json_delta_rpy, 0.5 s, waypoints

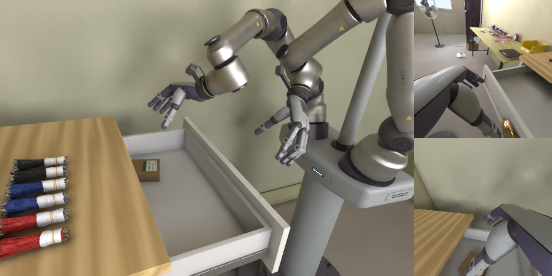R 653 -57 962, 65 0 -76, 9 -99 8, 106, tips 17 -12 136, 28 115 137, 5 116 138, -18 116 134. L 381 125 937, 62 -6 -78, 4 -99 11, 106, tips 17 12 136, 28 -115 137, 5 -116 138, -18 -116 134. Camera 775 694 1284, -31 -83 -46, -95 31 7

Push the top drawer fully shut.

{"right": {"position": {"x": 9.3, "y": -71.4, "z": 80.3}, "rotation": {"roll": 0.0, "pitch": 0.0, "yaw": -0.1}, "thumb": {"thumb_x": 0.1, "thumb_y": 0.6, "thumb_z": -0.3}, "index": {"index_x": -0.3, "index_y": 0.1, "index_z": 0.2}, "middle": {"middle_x": 0.0, "middle_y": -0.7, "middle_z": -0.2}, "ring": {"ring_x": -0.2, "ring_y": -0.1, "ring_z": 0.0}}, "left": {"position": {"x": 28.6, "y": -42.4, "z": -104.5}, "rotation": {"roll": 9.2, "pitch": 2.8, "yaw": -12.7}}}
